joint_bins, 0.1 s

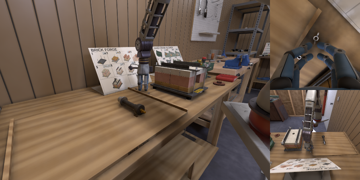R joints 45 49 95 0 35 38, 685 -421 849, 0 0 -100, 13 -99 0, 12, tips 18 -14 146, 18 14 146, -18 13 146, -18 -13 146. Torso joints 457. Base. Camera 501 288 1096, 30 -89 -34, -95 -32 -1

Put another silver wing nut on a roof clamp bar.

128 128 128 128 128 128 32 128 128 128 128 128 128 128 128 128 128 128 128 128 128 128 128
